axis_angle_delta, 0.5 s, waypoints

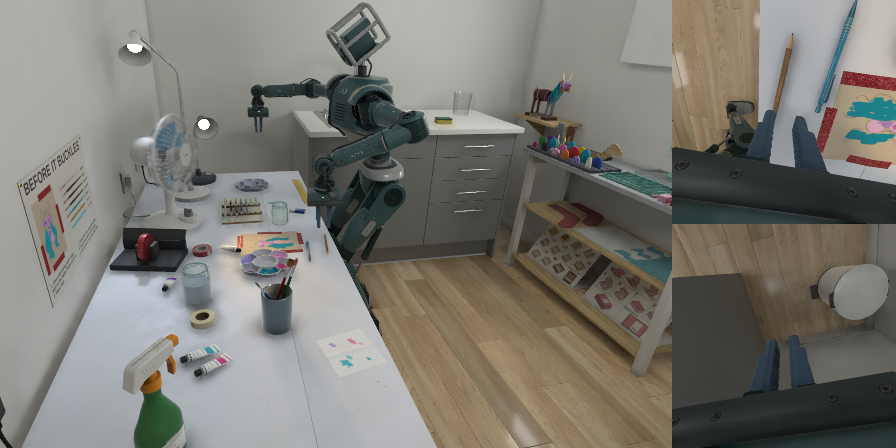R 420 -624 149, 1 -1 -100, 100 0 1, 12. L 279 488 74, -1 0 -100, 99 -13 -1, 22. Base. Camera 558 1793 685, -22 -88 -42, -97 22 3

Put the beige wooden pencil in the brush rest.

right position: 0.0 0.0 0.0
left position: -0.6 2.2 -5.4
base: 0.0 0.0 0.0
